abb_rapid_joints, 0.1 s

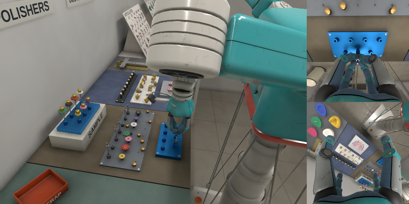R joints 113 73 -75 115 123 -97 -21, 354 -223 1182, 0 0 -100, 0 100 0, 126, tips 0 -73 123, 72 0 123, 0 72 123, -72 0 123. L joints 99 52 -106 128 -93 59 54, 334 163 907, 0 0 -100, 78 -63 1, 3, tips 0 8 123, 8 0 123, 0 -8 123, -8 0 123. Torso joints 453. Camera 293 676 1341, 20 -81 -55, -96 -26 4
T_ROB_R: MoveAbsJ [112.6,72.6,-75.3,115.1,123.3,-97.0,-21.1], vmax, fine, tool0;
T_ROB_R: g_MoveTo 126.1;
T_ROB_R: Set_thumb [0.0,-72.5,123.2];
T_ROB_R: Set_index [72.4,0.0,123.3];
T_ROB_R: Set_middle [0.0,72.4,123.3];
T_ROB_R: Set_ring [-72.4,0.0,123.3];
T_ROB_L: MoveAbsJ [99.4,51.8,-106.3,127.9,-93.1,59.3,54.3], vmax, fine, tool0;
T_ROB_L: g_MoveTo 3.0;
T_ROB_L: Set_thumb [0.0,8.0,123.1];
T_ROB_L: Set_index [8.0,0.0,123.0];
T_ROB_L: Set_middle [0.0,-8.4,123.4];
T_ROB_L: Set_ring [-8.4,0.0,123.0];
Set_torso [453.4];

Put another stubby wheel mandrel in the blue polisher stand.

T_ROB_L: MoveAbsJ [98.9,51.5,-106.6,127.7,-93.8,59.1,54.6], vmax, fine, tool0;
T_ROB_L: g_MoveTo 0.0;
T_ROB_L: Set_thumb [0.0,0.3,118.8];
T_ROB_L: Set_index [-1.8,0.0,117.3];
T_ROB_L: Set_middle [0.0,3.3,116.7];
T_ROB_L: Set_ring [1.4,0.0,117.3];
